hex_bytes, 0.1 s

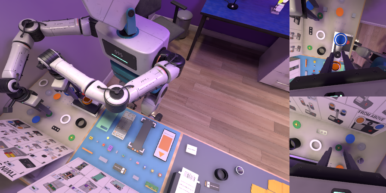R -568 767 336, 0 100 0, -95 0 31, 50. L -355 667 394, 0 100 0, 11 0 99, 35. Base. Camera 826, 1 87 49, 100 -2 0

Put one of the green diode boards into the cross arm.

7F78138728008008009CC7E47ED7797F87F47B9BAA800800800
